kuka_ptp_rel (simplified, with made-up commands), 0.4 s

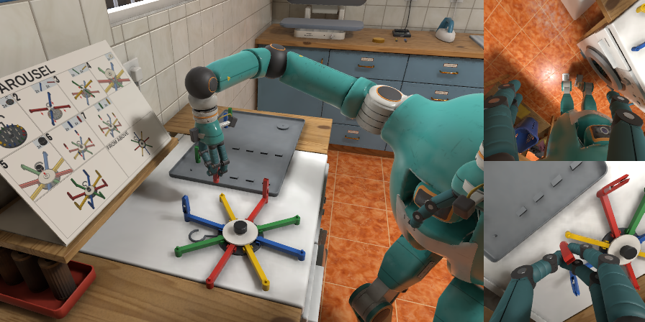R joints 115 93 -80 94 -72 94 110, 500 -391 100, -5 5 -100, -13 99 5, 0, tips 0 -7 144, 12 13 147, -12 -1 143. L joints 118 64 -43 124 -58 112 6, 346 136 206, 0 0 -100, 0 -100 0, 126, tips 0 75 145, 12 -74 147, -12 -74 147. Torso joints 381. Base. Camera 807 272 589, -43 -73 -54, -86 51 -1

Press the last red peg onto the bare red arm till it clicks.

R: PTP_REL {A1 1.85, A2 -15.87, A3 0.17, A4 -8.11, A5 -0.52, A6 -0.69, A7 9.22}
R: SET_index({index_x 0.0, index_y -1.1, index_z -1.0})
